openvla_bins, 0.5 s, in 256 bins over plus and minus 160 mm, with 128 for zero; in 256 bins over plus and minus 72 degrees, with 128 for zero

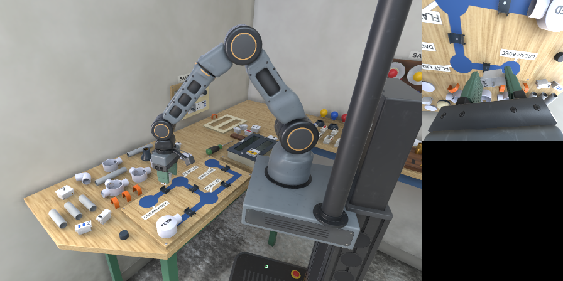R -153 122 871, -1 89 46, -37 42 -83, 45. Base. Camera 626, 0 -89 -46

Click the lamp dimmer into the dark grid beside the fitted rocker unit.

208 95 191 128 92 109 86 128 128 128
